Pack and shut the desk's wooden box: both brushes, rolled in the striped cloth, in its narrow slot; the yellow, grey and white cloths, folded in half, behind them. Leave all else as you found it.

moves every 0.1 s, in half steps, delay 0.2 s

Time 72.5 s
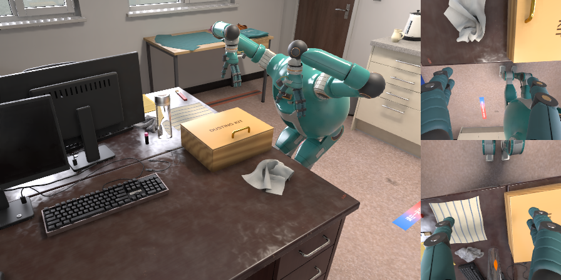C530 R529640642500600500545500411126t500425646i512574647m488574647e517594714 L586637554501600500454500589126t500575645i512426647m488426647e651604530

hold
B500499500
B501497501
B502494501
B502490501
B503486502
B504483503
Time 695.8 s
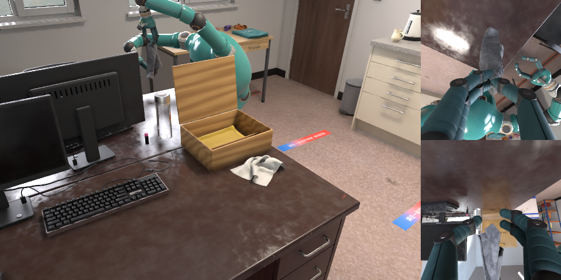C530 R399665735547554430583500556031t500476646i512523647m488523647e381639849 L424607697512597521413500548000t500508645i512497646m488497647e486578695

hold
hold
R504500501500504500500
R509498502498508498500
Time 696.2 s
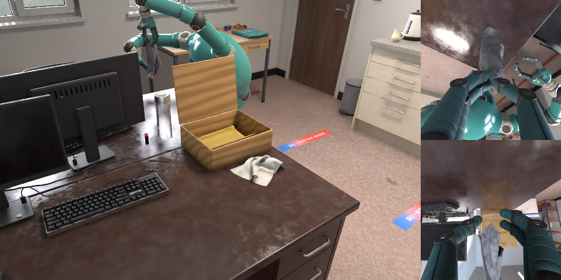C530 R399665735547554430583500556031t500476646i512523647m488523647e381639849 L424607697512597521413500548000t500508645i512497646m488497647e486578695

R513496503496512499500
R518498506494518499500
R522498505494522499500
R528496504493524497500
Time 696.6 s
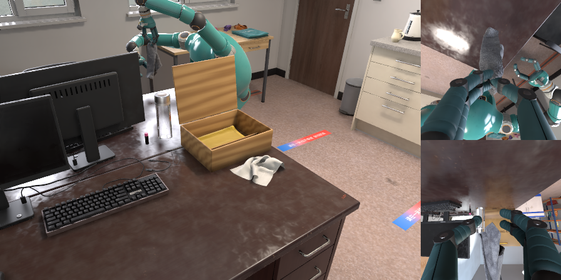C530 R401665735542552426587501549031t500476646i512523647m488523647e381639852 L424607697512597521413500548000t500508645i512497646m488497647e486578695

R528496504491524498500
R527496502491524498500
R525494501493522497500e505462505
R522496499493520497500e502478502 Le502500500
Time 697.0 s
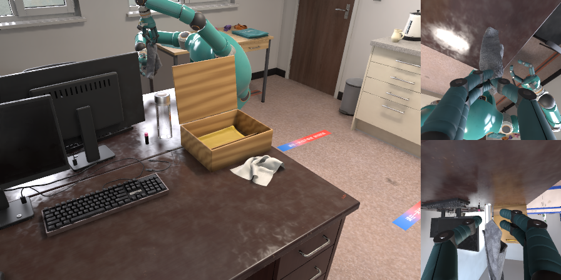C530 R406664736528547416595502532031t500476646i512523647m488523647e383634858 L424607697512597521413500548000t500508645i512497646m488497647e486578695

R524498497493520497500t500501500i500499500m500499500e500512498
R523496495493522497500
R521494491493526495500 L500500500
R518492490491528496500
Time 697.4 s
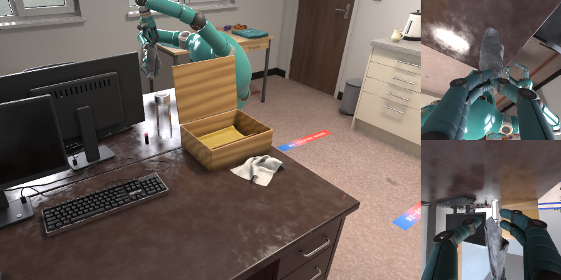C530 R412663735515542411598502518030t500476646i512523647m488523647e383630859 L424607697512597521412500548000t500508645i512497646m488497647e486578695

R516492488490526500500
R515492486492522508500
R519492483492516512500e498562447
R523492483494510512500e508604447
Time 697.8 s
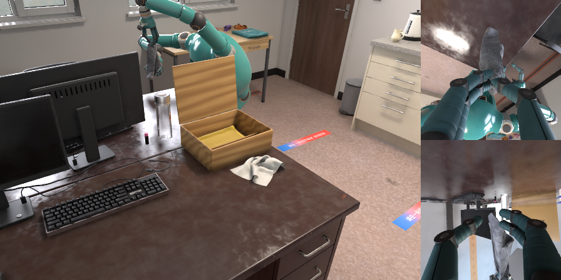C530 R416662733498536407600502498029t500476646i512523647m488523647e382643854 L424607697512597521413500548000t500508645i512497646m488497647e486578695

R514496491497508507500e528634453
R500500498499508504500e550648458
R505494493495506507500e576662438
R510492490495504507500e608666414
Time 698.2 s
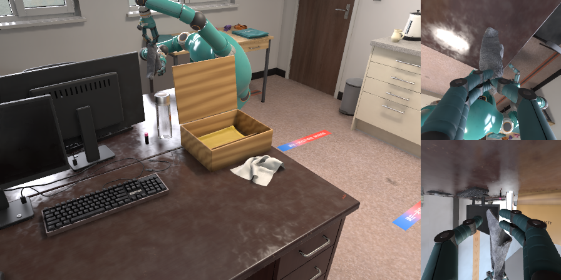C530 R419660730488533406599509491029t500477646i512523647m488523647e384664843 L424607696512597521413500548000t500508645i512497646m488497647e486578695

R501498496499508504500e639654409
R498502498499510504500e661624406
R505500495497510507500e674592399
R508500492499508506500e669558404
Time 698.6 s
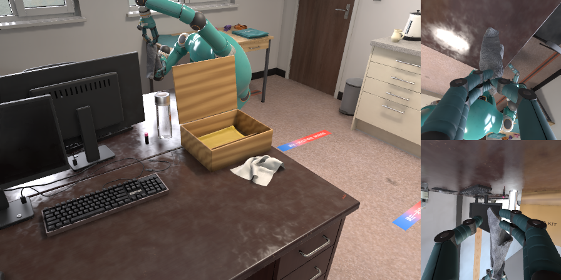C530 R419659730483531406598512486029t500477646i512522647m488523647e407698827 L424607696512597521413500548000t500508645i512497646m488497647e486578695

R508500490499508506500e624526433
R510498490497508507500e581510461
R513494487496512509500e554504477
R517492478495518515500e539502489
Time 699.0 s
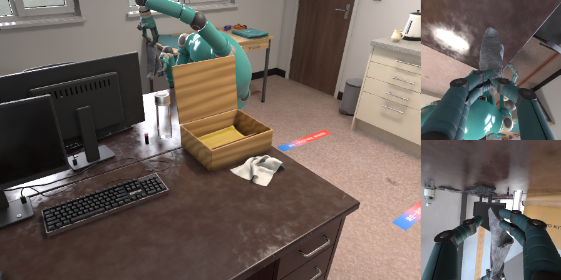C530 R420660728476529407597516480029t500477646i512522647m488523647e440712809 L424607696512597521413500548000t500508645i512497646m488497647e486578695

R519492475495518515500e527502494
R517492478495516513500e521502495
R512494481496512511500e516502496
R509496486498508509500
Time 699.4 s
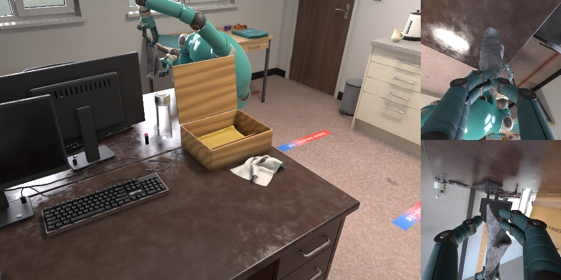C530 R423658724462523410591525468029t500477646i512522647m488522647e450713805 L424607696512597521413500548000t500508645i512497646m488497647e486578695

R506496492497504507500
hold
R500500500500500500500
hold
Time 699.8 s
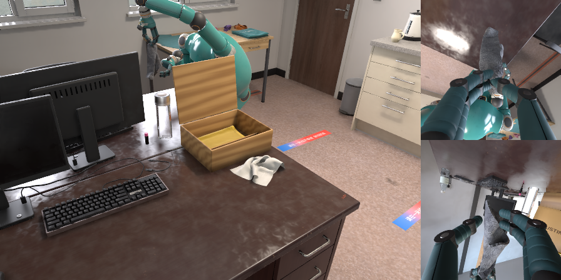C530 R425657721456519412588529462029t500477646i512522647m488523647e452713805 L424607697512597521413500548000t500508645i512497646m488497647e486578695

hold
Re471498507
Re425492513
R498502500e397482517
Re391470517
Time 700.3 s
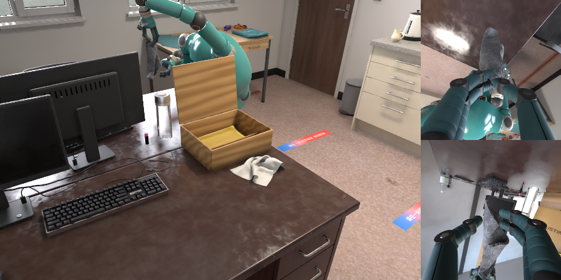C530 R425657721456519412588529462029t500477646i512522647m488523647e450713805 L424607696512597521413500548000t500508645i512497646m488497647e486578695

Re394460514
Re400452512
Re404442510
Re408434509
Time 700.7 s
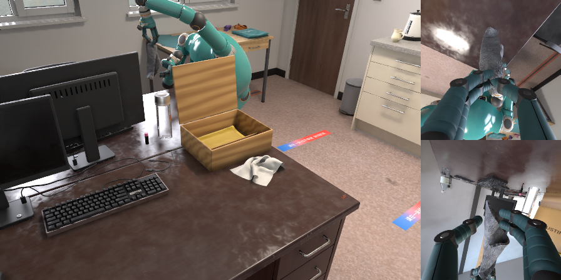C530 R424657721456519412588529462029t500477646i512522647m488523647e427707809 L424607696512597521413500548000t500508645i512497646m488497647e486578695

Re415428507
Re423422503
Re431418501
Re438412500
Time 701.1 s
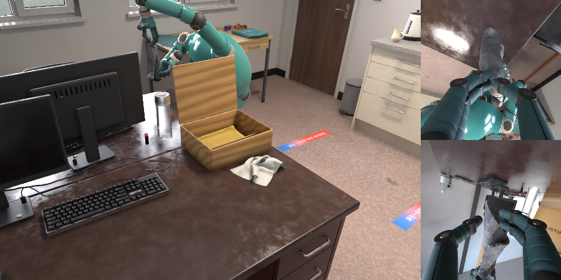C530 R424657721456519412588529462029t500477646i512522647m488523647e407693811 L424607697512597521413500548000t500508645i512497646m488497647e486578695

R502500500e446410498
Re454408494
Re459406493
Re468404493
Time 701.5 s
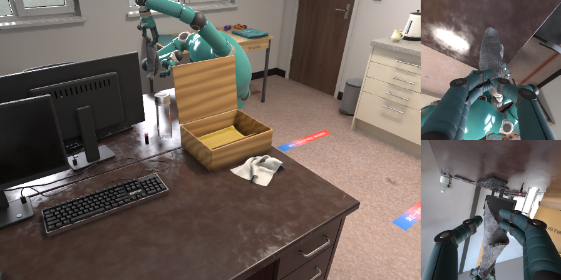C530 R425657721456519412588529462029t500477646i512522647m488523647e393674811 L424607697512597521413500548000t500508645i512497646m488497647e486578695

Re477402491
R500500500e483402489
Re493404485
Re498402484 L500500500
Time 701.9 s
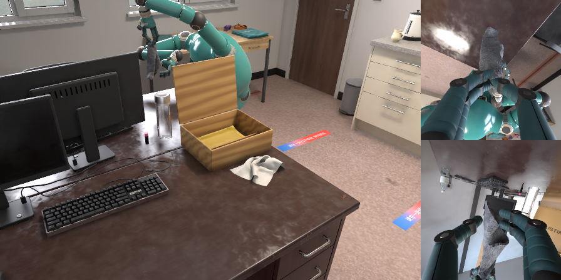C530 R425657721456519412588529462029t500477646i512522647m488522647e386653809 L424607697512597521413500548000t500508645i512497646m488497647e486578695

Re505412485
R500500500
Re503486497
hold
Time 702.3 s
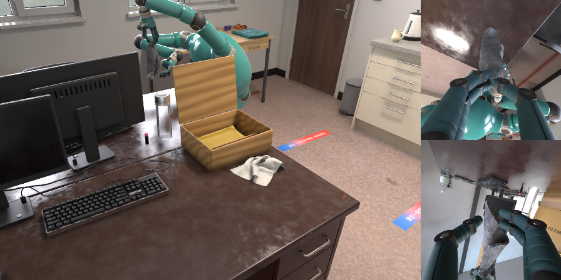C530 R425657721456519412588529462029t500477646i512522647m488522647e385633806 L424607697512597521413500548000t500508645i512497646m488497647e486578695

R500500500500500502500
hold
hold
hold
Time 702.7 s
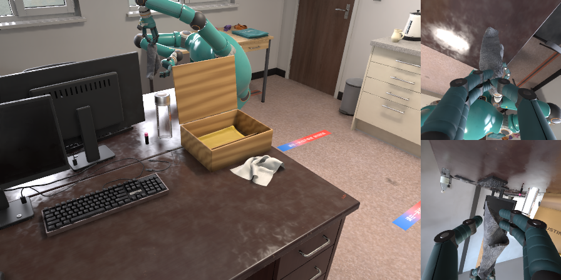C530 R424657721456519412588529462029t500477646i512522647m488523647e386631805 L424607697512597521413500548000t500508645i512497646m488497647e486578695

R497502495
R491506490
R486510485
R481512480
R480510474
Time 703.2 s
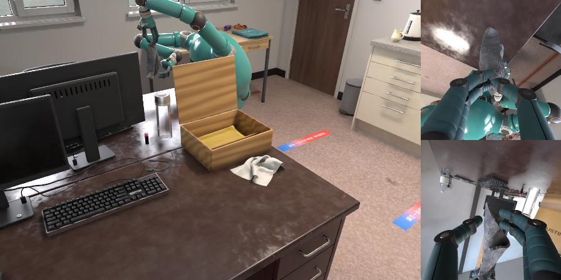C530 R423658720456519412588529462029t500477646i512522647m488523647e385632806 L424607697512597521413500548000t500508645i512497646m488497647e486578695

R482508473
R483506471
R485504471e503496493
R491502477e504494491
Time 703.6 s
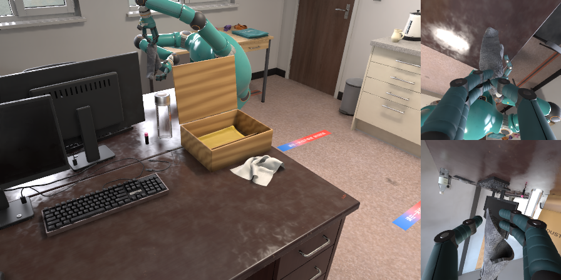C530 R419660714456519412588529462029t500477646i512522647m488523647e385633806 L424607697512597521413500548000t500508645i512497646m488497647e486578695

R495502485
R498500492
hold
R500500500
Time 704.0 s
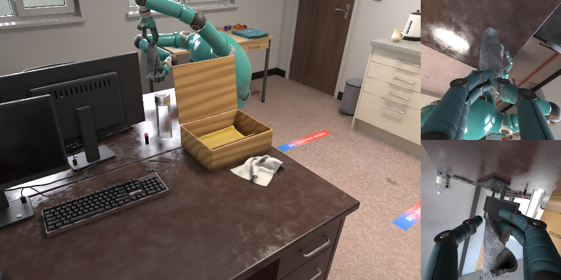C530 R417661710456519412588529462029t500477646i512522647m488522647e386633805 L424607697512597521413500548000t500508645i512497646m488497647e486578695

hold
Rt500501500i500499500m500499500
R500496500t500504499i500496499m500496499
R502494500t500502500i500498500m500498500
R502492500t500506499i500496499m500495499
R502492498t500500501i500499500m500499500
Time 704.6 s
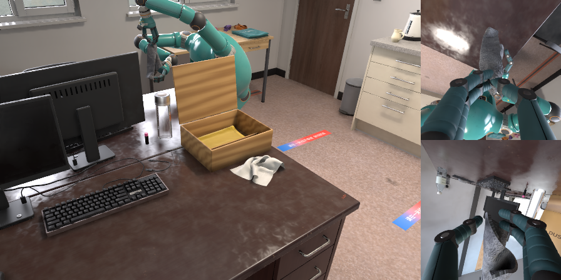C530 R417661709456519412588529462027t500478645i512521647m488521647e386632805 L424607697512597521413500548000t500508645i512497646m488497647e486578695

Rt500499500
Ri500501500m500501500
hold
Rm500501500
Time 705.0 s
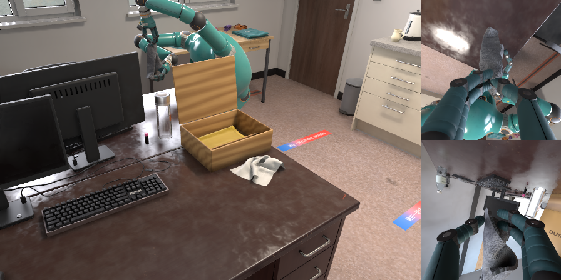C530 R417659709456519412588529462022t500480645i512519646m488519646e386632804 L424607697512597521413500548000t500508645i512497646m488497647e486578695

Rt500504500i500497500m500496500
Ri500496500
Rt500504500m500495500
Rt500504500i500496500m500495500
Rt500504500i500496500m500495500
Rt500504500i500496500m500495500
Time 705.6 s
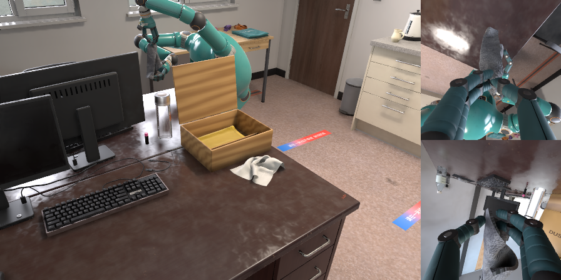C530 R417659709456519412588529462017t500483645i512517646m488516646e386632804 L424607697512597521413500548000t500508645i512497646m488497647e486578695

Rt500504500i500496500m500495500
Rt500504500i500496500m500495500
Rt500504500i500496500m500495500
Rt500504500i500496500m500495500
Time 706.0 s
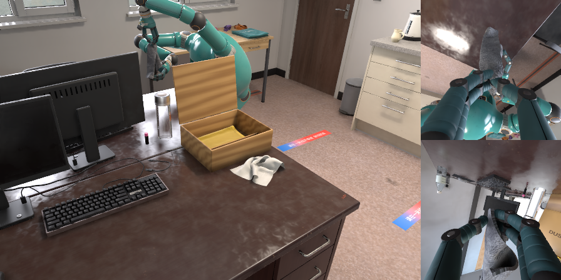C530 R417659709456519412588529462007t500487645i512512646m488510647e386632804 L424607697512597521413500548000t500508645i512497646m488497647e486578695

Rt500504500i500496500m500495500
Rt500504500i500496500m500495500
Rt500505500i500495500m500495500
Rt500506500i500495500
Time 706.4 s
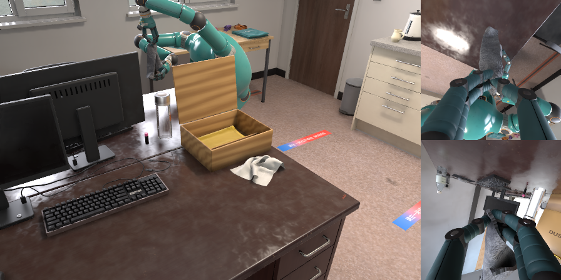C530 R417659709456519412588529462000t500492645i512508646m488505647e386632804 L424607697512597521413500548000t500508645i512497646m488497647e486578695

Rt500502499i500494500
Rt500506497i500496498m500494497
Rt500512494i500491496m500489495
Rt500518492i500488494m500486493
Rt500519490i500487493m500484492
hold
Rt500518491
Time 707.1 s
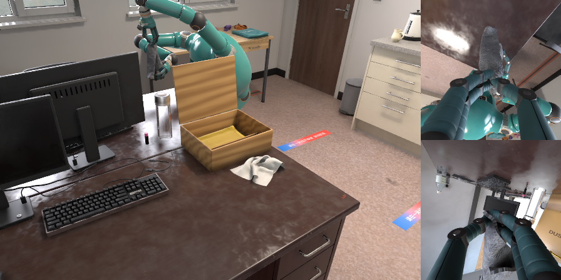C530 R417659709456519412588529462000t500494646i512505647m488504648e386632804 L424607697512597521413500548000t500508645i512497646m488497647e486578695

Ri500487494
R500498502502500500500
R498494502503498497500 L500502500500498500500
R497486505507496496500 L502504498502494500500
R494482508513494493500 L502508498504490499500
R492476508516492490500 L503510495504488499500
R490472510518490490500 L503510495504484499500
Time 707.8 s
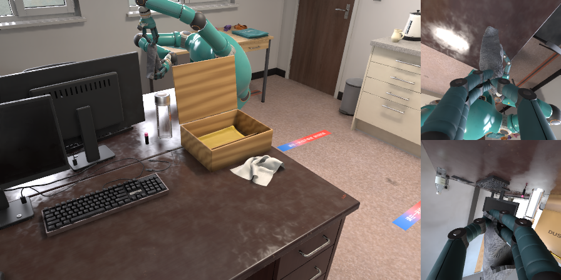C530 R417658710458522412589529464000t500494646i512505647m488504648e385629806 L424608696512597522412500547000t500508645i512497646m488497647e486578694

R490468510520490489500 L503512495504482499500
R488468511520490489500 L503512495504484499500
R488468511520490489500 L503512495504484499500
R489468513522490489500e510442537 L503512495504482499500
